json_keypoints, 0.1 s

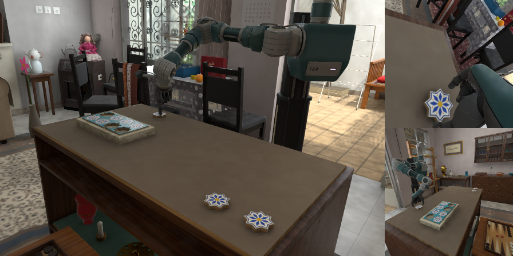R -21 -633 866, 0 0 -100, -99 -11 0, 44, tips 15 7 125, 15 87 126, 7 44 74, -10 40 66, -22 39 59. Base. Camera 1244 -551 1229, -94 5 -33, 4 100 3
{"arm": {"points": [-20.7, -632.7, 986.1, 10.8, -629.6, 866.1, -52.5, -636.3, 866.2], "thumb": [14.9, 6.6, 124.6], "index": [14.6, 86.9, 125.9], "middle": [6.5, 43.5, 73.9], "ring": [-10.0, 40.5, 65.9], "little": [-21.6, 39.2, 59.3]}, "base": [0.0, 0.0, 0.000]}

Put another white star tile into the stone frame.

{"arm": {"points": [-21.1, -635.8, 974.5, 8.4, -632.5, 854.4, -50.7, -639.4, 854.5], "thumb": [14.9, 10.0, 124.6], "index": [15.4, 85.2, 125.9], "middle": [6.5, 43.6, 73.7], "ring": [-10.0, 40.4, 65.5], "little": [-21.4, 39.2, 59.4]}, "base": [0.1, 0.0, 0.000]}
